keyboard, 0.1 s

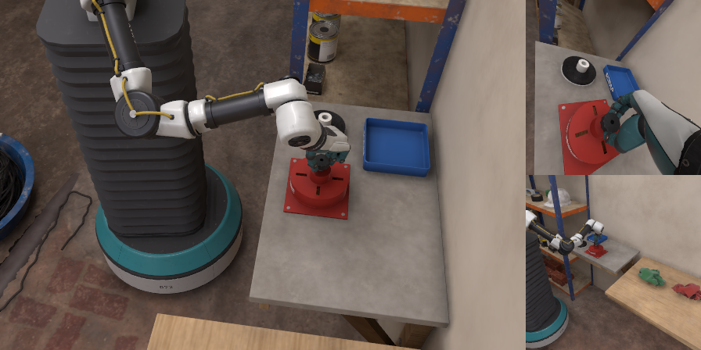R 145 926 813, 0 100 0, 78 0 62, 28, tips 15 26 124, 23 70 125, 5 68 124, -10 41 57, -22 41 52. Base. Camera 1884, 1 77 64, 100 -1 0

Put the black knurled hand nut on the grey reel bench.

> x15 ring 0 2 0
